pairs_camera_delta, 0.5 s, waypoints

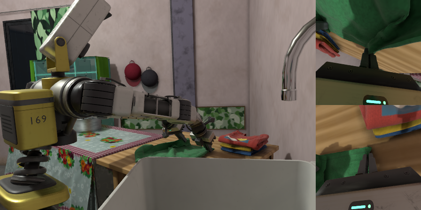R 254 219 1268, 43 73 54, 71 10 -70, 5. L 139 188 1376, 61 69 39, -67 19 71, 2. Base. Camera 400, -5 -99 -12

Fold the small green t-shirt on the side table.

R: position x=-1 y=+7 z=+0 rotation rx=-0.5 ry=-0.1 rz=+0.2 grip=+2 | L: position x=+4 y=-5 z=-5 rotation rx=-0.4 ry=+0.1 rz=-0.2 grip=+15 | base forward=+0 left=+0 turn_left=+0.0
